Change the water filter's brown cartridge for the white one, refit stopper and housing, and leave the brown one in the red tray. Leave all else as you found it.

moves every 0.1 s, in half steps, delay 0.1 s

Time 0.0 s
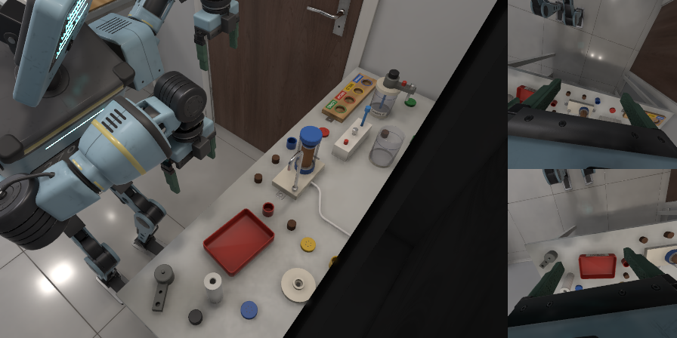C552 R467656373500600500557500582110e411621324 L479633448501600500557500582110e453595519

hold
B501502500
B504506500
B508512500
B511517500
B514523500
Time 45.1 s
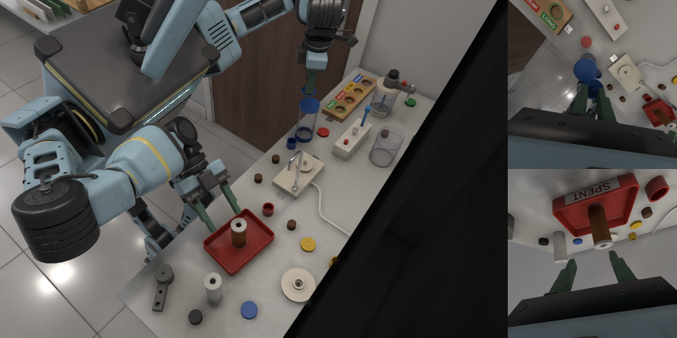C552 R485672349549565442576500565060e429613316 L540652442500600500492500400017e537619515

R466496407512500512500
R468516412512500512500
R473528426511500510500
R482530449506500505500e445528485
R488524470503500504500e469514495
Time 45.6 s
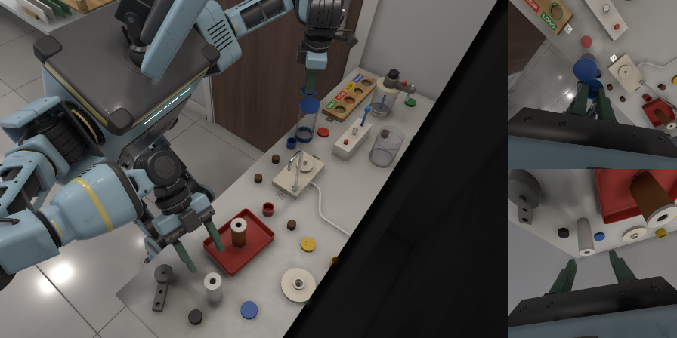C552 R477674327543576450576500565060e398621304 L539652441500600500492500400017e537619515

R495512487
hold
hold
R500500500
hold
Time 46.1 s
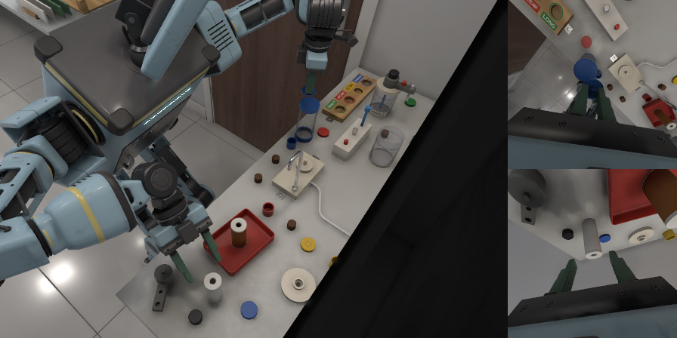C552 R476676324542576451576500565060e394623303 L539652442500600500492500400017e537619515

hold
R506512492
R515524483
R520536476
R523542473
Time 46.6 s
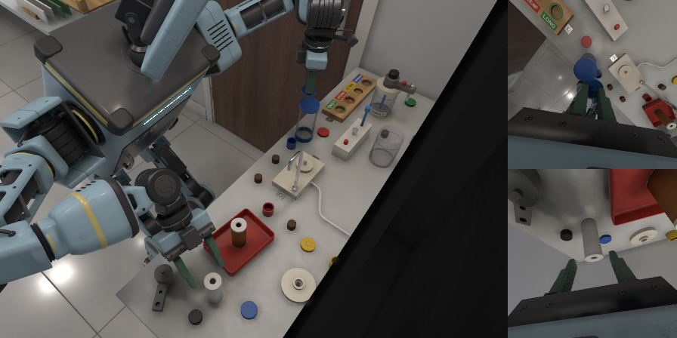C552 R478680322542576451576500565060e395624303 L539652442500600500492500400017e537619515

R519536478
R511524485
R505510494
hold
hold
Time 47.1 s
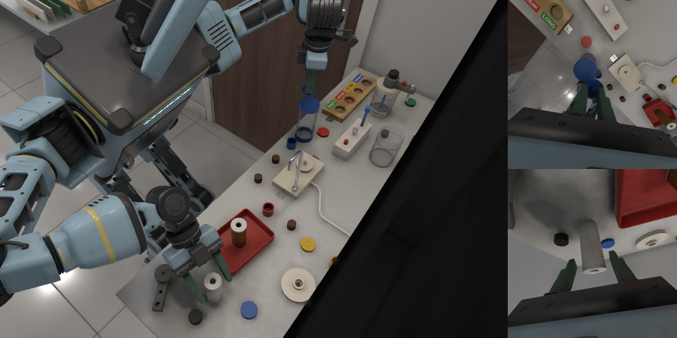C552 R482687317542576451576500565060e397629302 L539652442500600500492500400017e537619515

R500500500500500500460
R500500500500500500460
R500500500500500500460
R500500500500500500460
R500500500500500500464
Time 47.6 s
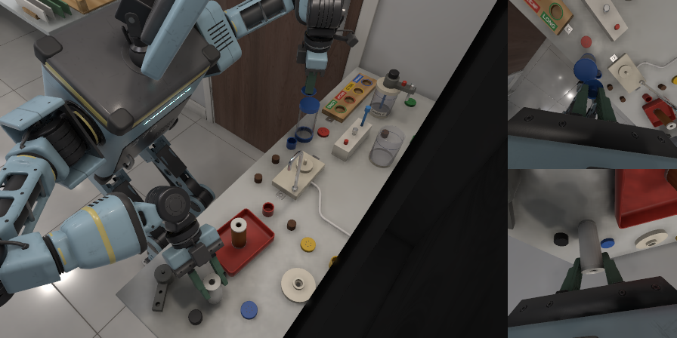C552 R482687317542576451576500565036e397629302 L539652442500600500492500400017e537619515

hold
hold
hold
R500484500
R500466500
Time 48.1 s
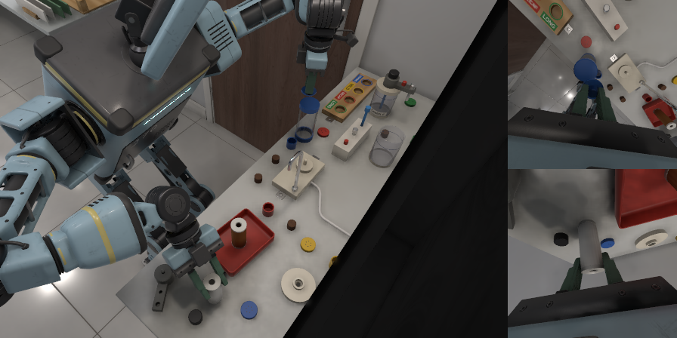C552 R482686318542577451576500565036e397629302 L539652442500600500492500400017e537619515

R500452500
R500444500e492472507
R505444504e498470508
R515448511500498500500e509472509
R538464527500492500500e534472512
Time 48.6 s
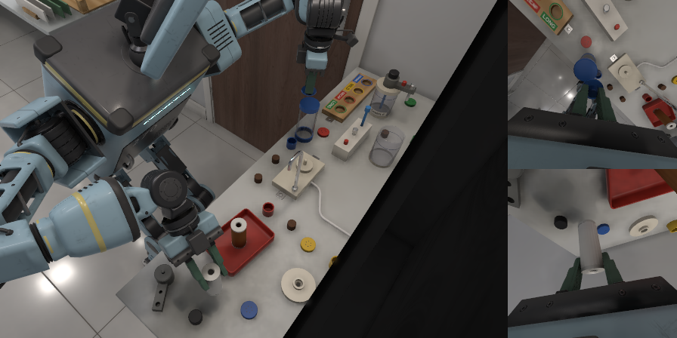C552 R482673318542576451576500565036e395623303 L539652442500600500492500400017e536619515

R561478544500486500500
R578486559500480500500
R589488566500478500500
R592486567500478500500
R589486568500478500500e581484535
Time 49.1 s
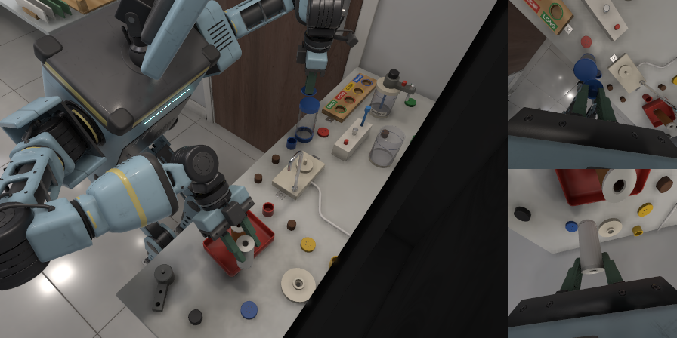C552 R501667332549577458565500576036e412617308 L539652442500600500492500400017e537619515

R591486569501478498500e577486538
R592486567501478498500e575492542
R590488567500478500500
R588488567500478500500
R589484568501478498500
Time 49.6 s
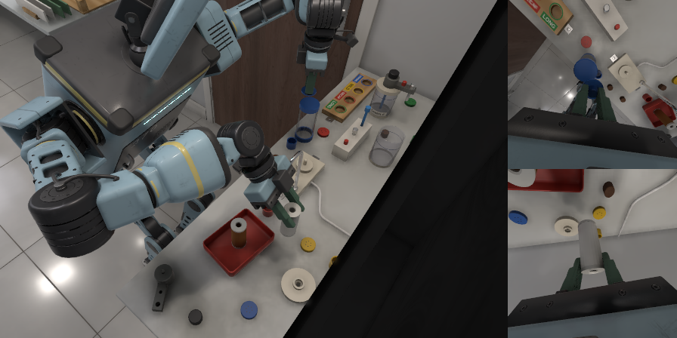C552 R526663350556577469548500588036e434614319 L539652442500600500492500400017e537619515

R587486569501478498500
R582488574500478500500
R574490583500476500500
R553496593500478500500
R533500604499478497500e540500556
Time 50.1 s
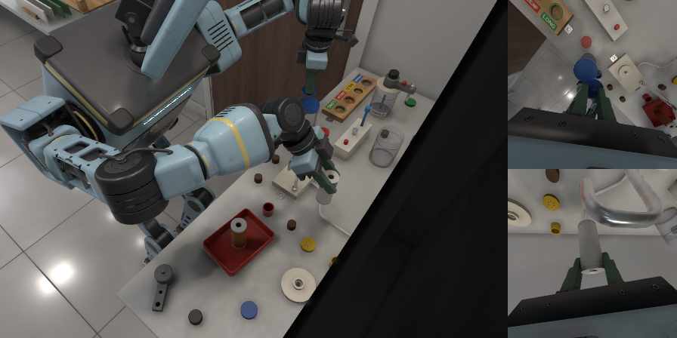C552 R549660372561577482528500596036e452617334 L540652442500600500492500400017e537619515

R504506605499480497500e529494547
R479512605500484500500e519494535
R467514604502486501500e515492534
R462516595500488500500
R469520576501490498500
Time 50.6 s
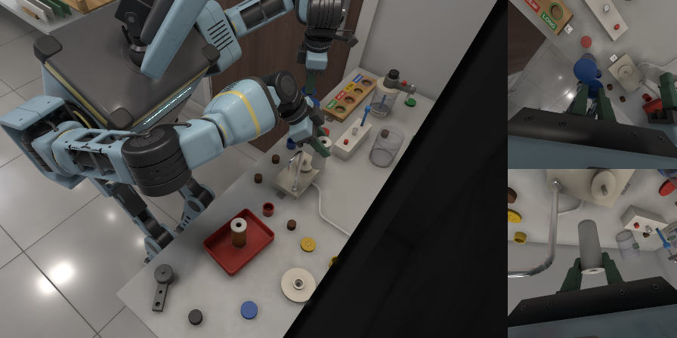C552 R546663400564577492512500599036e460616347 L539652442500600500492500400017e537619515

R477524553
R486532529502496501500
R496532509
R500520500
hold
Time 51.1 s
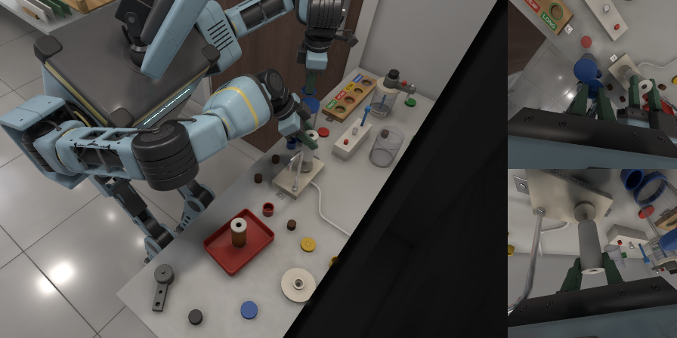C552 R542671410564577495508500600036e462617351 L540652442500600500492500400017e537619515

hold
hold
hold
R500502500
R499504502
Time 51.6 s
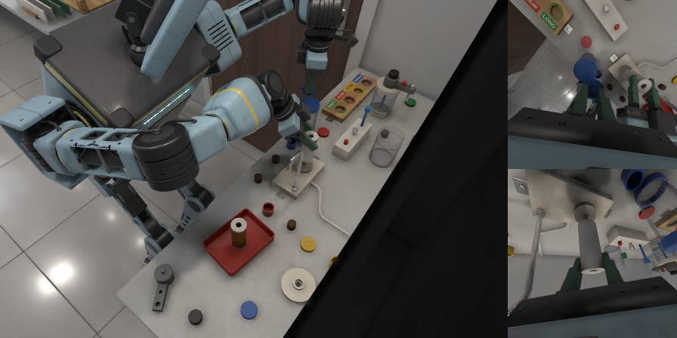C552 R542671410564577495508500600036e463618351 L539652442500600500492500400017e537619515

R499508502
R499510502
R499512502
R500512500
R500510500
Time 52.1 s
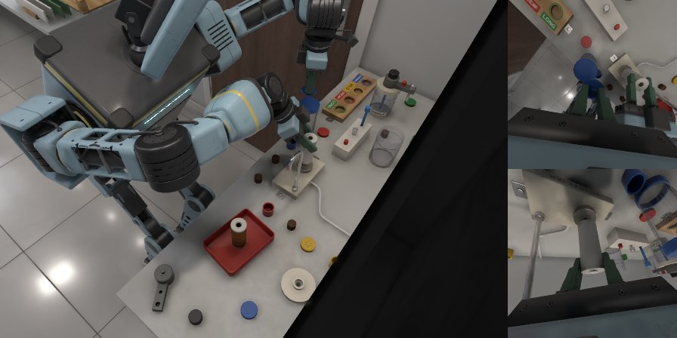C552 R541673411564577495508499600036e463619351 L539652442500600500492500400017e537619515

R500510500
R500510500
R500512500
R498512499
R498512499
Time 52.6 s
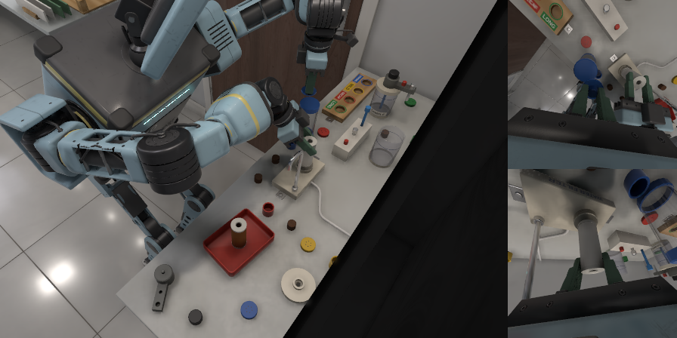C552 R542677410564577495508500600036e464620351 L539652442500600500492500400017e537619515

R500510500
R499510502
R500510500
R500500500
hold
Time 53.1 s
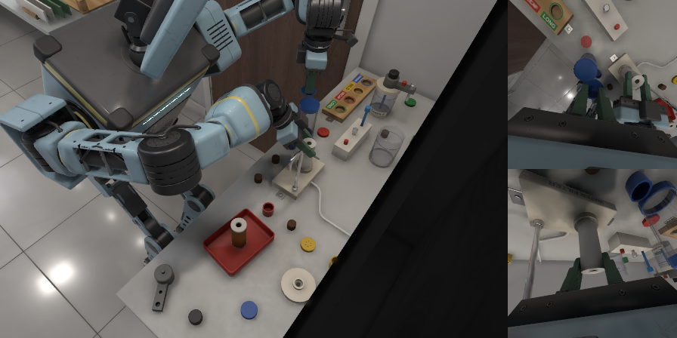C552 R541678410565576495508500600036e464621351 L539652442500600500492500400017e537619515

hold
hold
hold
hold
R500500500500500500521
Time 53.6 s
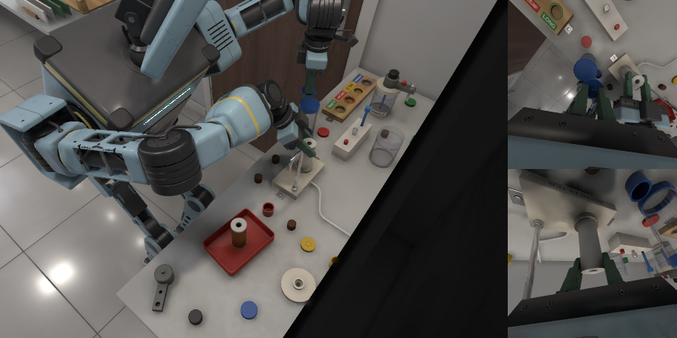C552 R541678410564577495508499600036e464621351 L539652442500600500492500400017e537619515

hold
hold
hold
hold
hold
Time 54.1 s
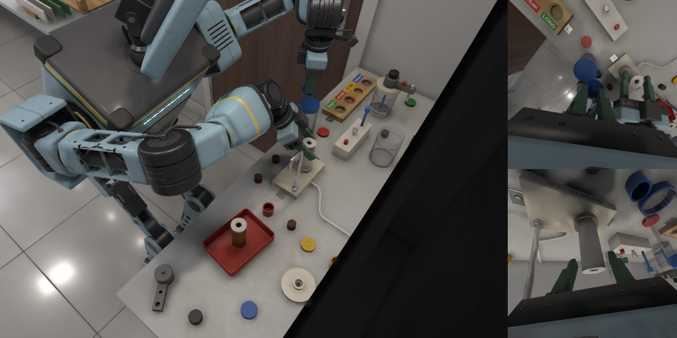C552 R541678410564576495508500600057e464621351 L539652442500600500492500400017e537619515

R491488500
R479474501 L501500498
R462458502 L499500488
R445448501 L498498475
R425452489 L500498453
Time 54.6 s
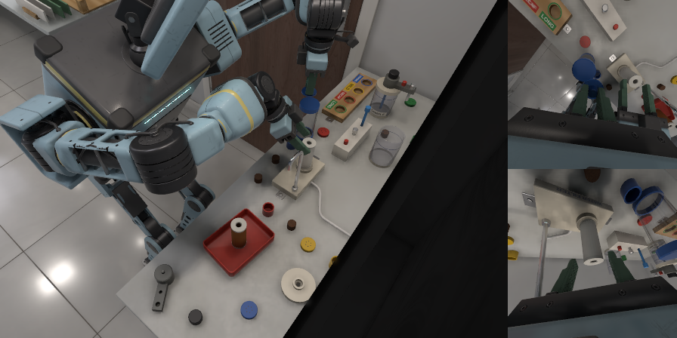C552 R535671411564576495508500600057e462618349 L540652440500600500492500400017e537619515

R414464480 L499498436
R413472475 L498498420
R421476476 L499496413e509484418
R438482482 L500498416
R460490490 L501498428
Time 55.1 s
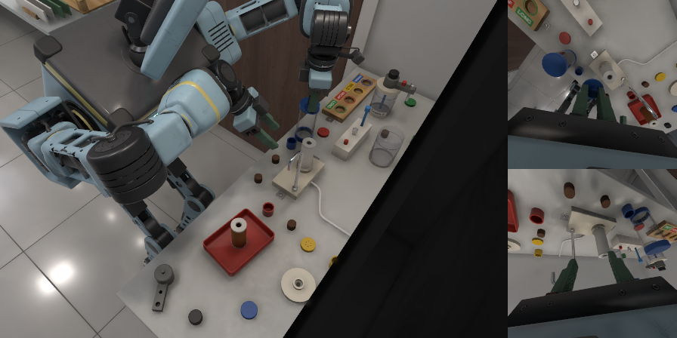C552 R513663406564576495508500600057e451609339 L539651420500600501492501400017e539614498

R480496495 L500498449
L500498467
L500500485
L500500496
hold
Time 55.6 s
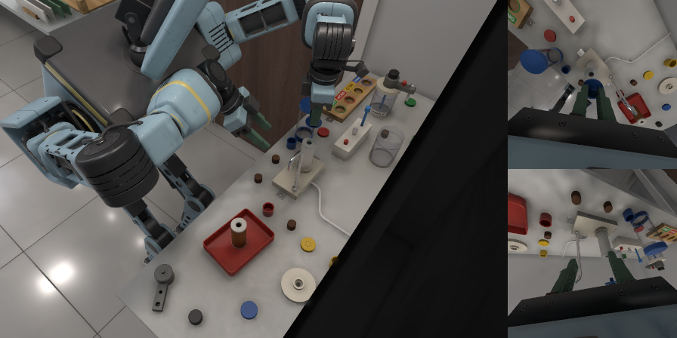C552 R509662404564577495508500600057e448607336 L539651410500600500492500400017e539612485

hold
hold
L501512503
L502528505
L502546505
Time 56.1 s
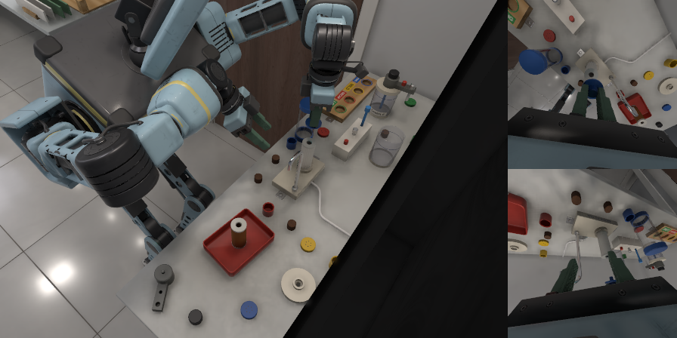C552 R509662404564577495508500600057e448607336 L539653410500600500492500400017e539612486

L501558503e513530506
L500558500
L500544500
L499530502
L500522500
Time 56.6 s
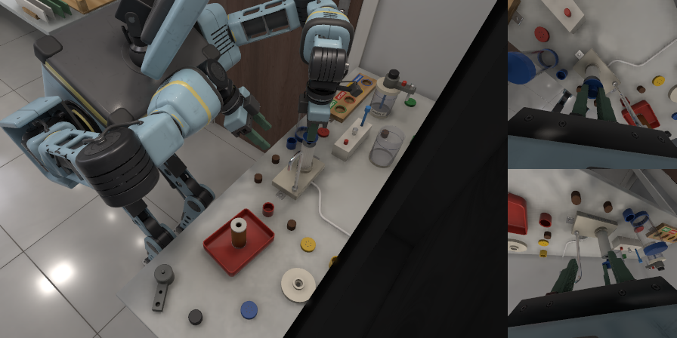C552 R510662404564577495508500600057e448607336 L540666411500600500492500400017e542618487

L500516500
L500514500
L500514500
L500518500
L500516500
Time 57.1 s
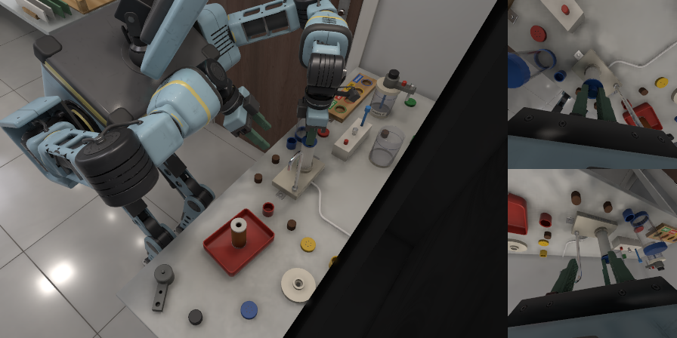C552 R509662405564577495508500600057e448607336 L539669411500600500492500400017e542620488

hold
hold
L500518500
L500524500
L500528500
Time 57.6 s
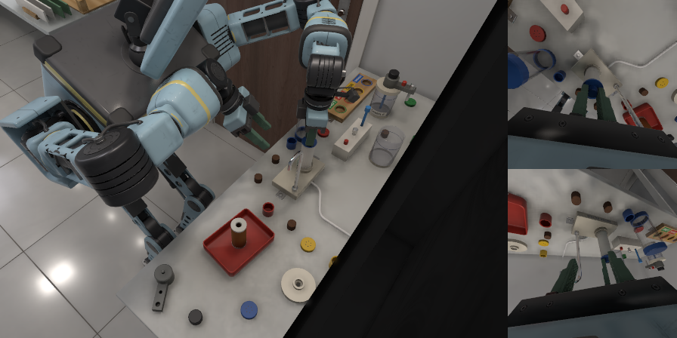C552 R509662405564577495508500600057e448607336 L539670411501600500492500400017e542620488

L500530500
hold
hold
hold
L500514500
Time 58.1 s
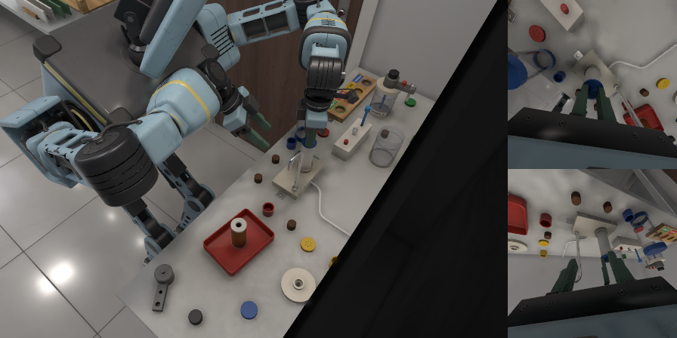C552 R509662405564577495508500600057e448607336 L539671411501600500492500400017e542620488

L500502500
L500500500
L500500500499502502515
hold
L500500500500500500500
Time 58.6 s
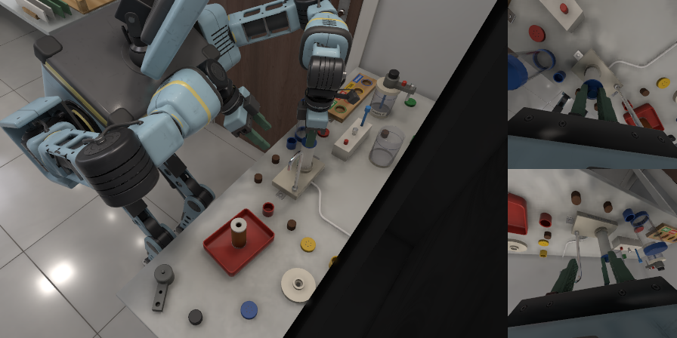C552 R509662405564577495508500600057e448607336 L539671411500600500491500400026e542620488

hold
hold
hold
L500484500
L500470500500498500540e498494499
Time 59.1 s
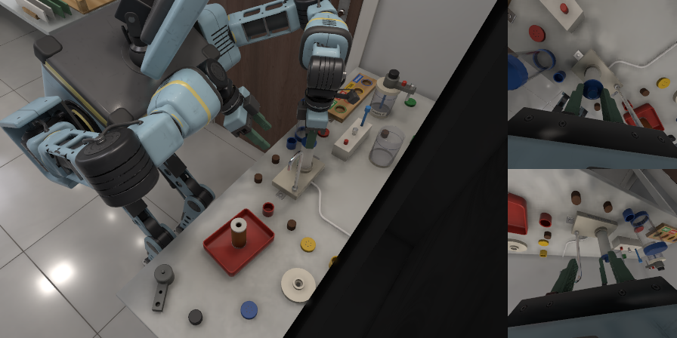C552 R509662405564577495508500600057e448607336 L539671411500600500491500400032e542620488

L499462502500492500540
L501464507500480500540
L502474514500456500532
L501492521502434501500
L503500526502416501500e495492524
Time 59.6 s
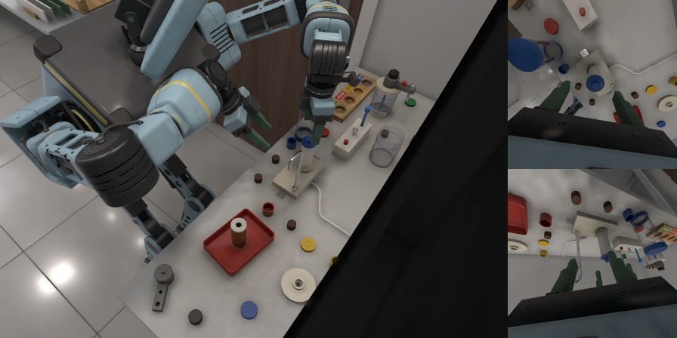C552 R509662405564577495508500600057e448607336 L540662413500600500516500401082e541616489

L504500529500402500500e495494531
L503500532500396500500e492490532
L503498532502394501500e491488533
L503498532502394501500e491488529
L503500532502394501500e489488532
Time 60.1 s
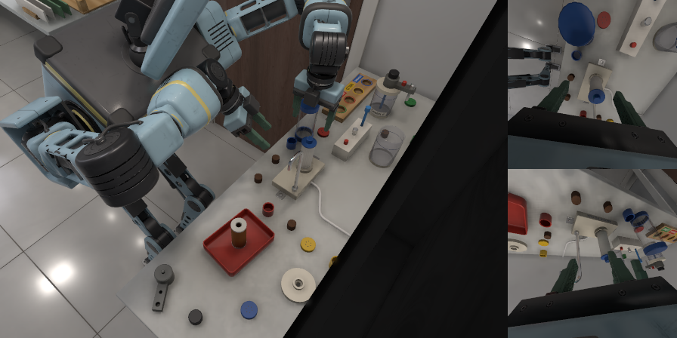C552 R509662405564577495508500600057e448607336 L541662421500600500589500455082e539613497

L503500532500394500500e488488530
L504500533500394500500e488490530
L505498531502394501500e488490530
L503498530502394501500e489492528
L503500532502394501500e486492529
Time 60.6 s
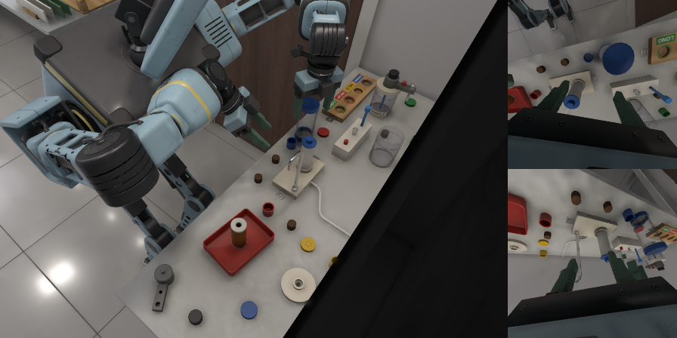C552 R509662405564577495508500600057e448607336 L542662430500600500586500551082e536610506

L503500532502392501500e486492531
L503498532500394500500e486494531
L503498530501394498500e486494531
L504500533502392501500
L504500533502394501500
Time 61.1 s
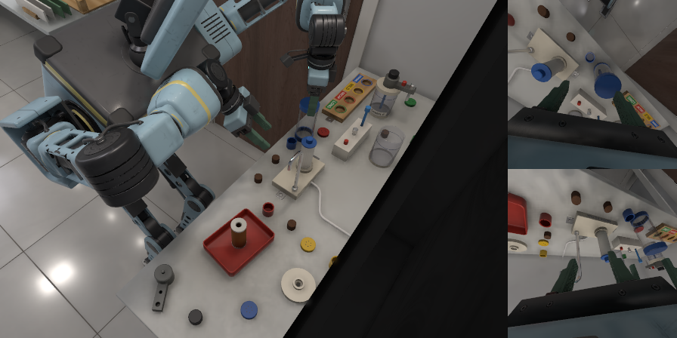C552 R509662405564577495508500600057e448607336 L542662439500600500503500600082e532608514

L502500529500402500500
L502500525500412500500e489500524
L502498519502434501500e492500516
L502500514502456501500e495500511
L501500507500478500500
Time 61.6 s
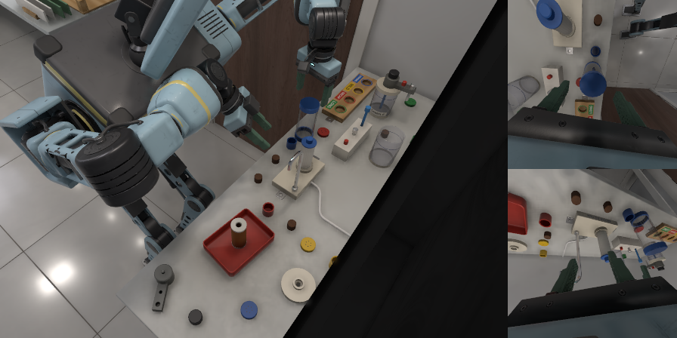C552 R509662405564577495508500600057e448607336 L543661446500600500431500573082e528607521

hold
hold
hold
hold
L498512499
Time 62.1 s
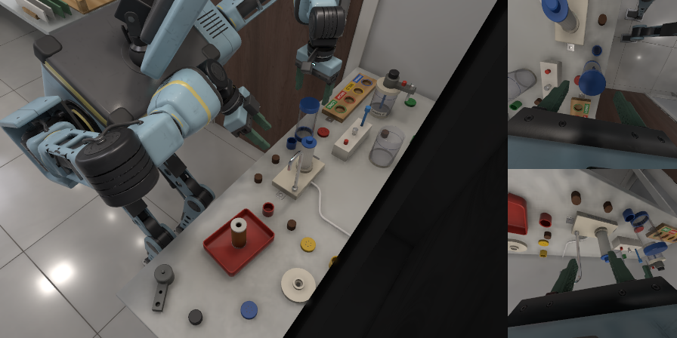C552 R509662405564577495508500600057e448607336 L543661446500600500427500568082e528608522

L498526499
L498546499
L498560499
L500560500
L500550500
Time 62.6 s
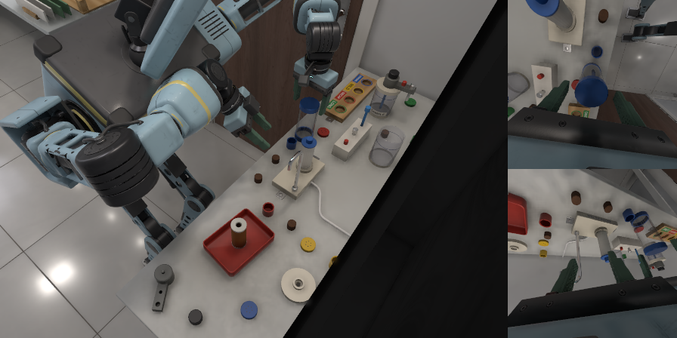C552 R509662405564577495508500600057e448607336 L543672446500600500427500568082e530610522

L500536500
L500522500
L500512500
hold
hold
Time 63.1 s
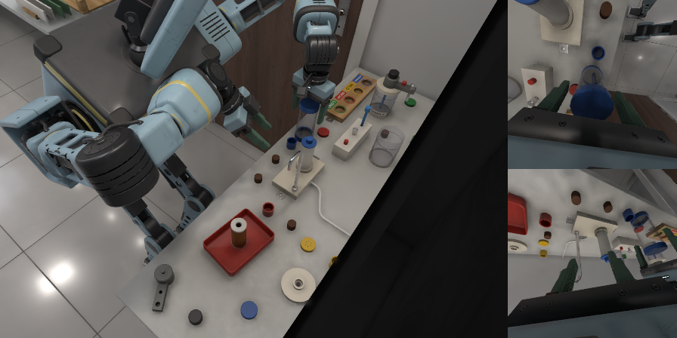C552 R509662405564577495508500600057e448607336 L543680446500600500427500568082e531612521

L500500500500500500460
L500500500500500500460
L500500500500500500460
L500500500500500500460
L500500500500500500490
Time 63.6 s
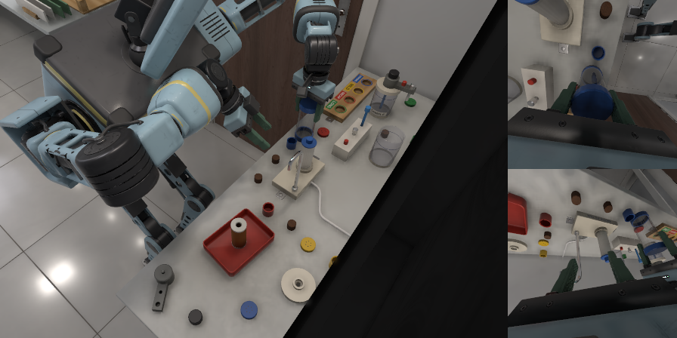C552 R509662405564577495508500600057e448607336 L543680446500600500427500568057e531612521

L500500500500500500490
L500500500500500500490
hold
hold
hold
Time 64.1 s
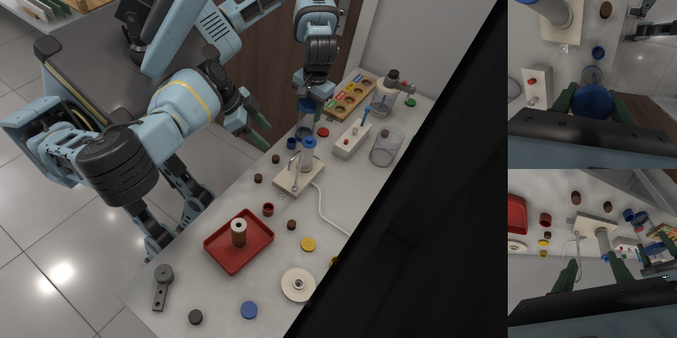C552 R509662405564577495508500600057e448607336 L543680446500600500427500568057e531612521

hold
L500484500e499502502
L500466500
L500452500
L501444498
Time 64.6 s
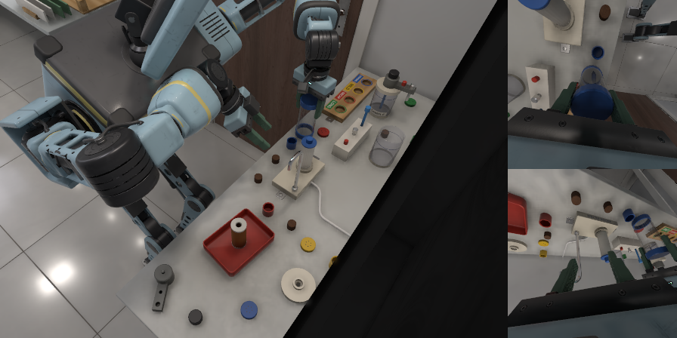C552 R510662405564577495508500600057e448607336 L543675446500600500427500568057e531612522

L500442496
L500440491
L498432477
L497424459e496460456
L496420443e495454440
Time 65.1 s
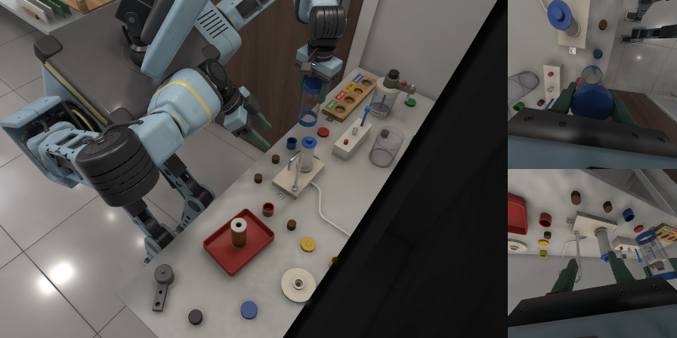C552 R510662405564577495508500600057e448607336 L543657442500600500427500568057e528605519

L494420433500498500500e492450428
L492428423e492454419
L492446417e496466414
L492480417e509490418
L494508424500498500500e519510427
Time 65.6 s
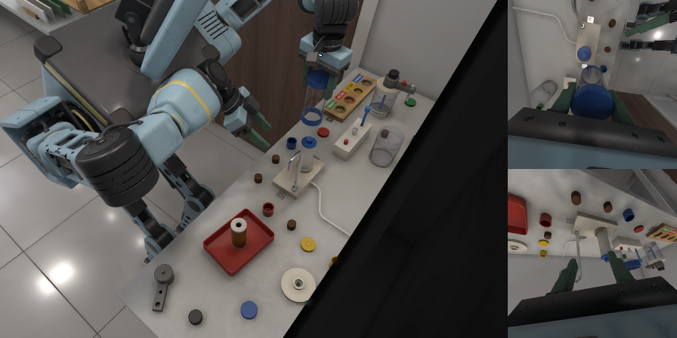C552 R509662405564577495508500600057e448607336 L540639422500600500426500568057e526593500

L497516441e529530443
L497514459e536548461
L499508479e527538480
hold
hold
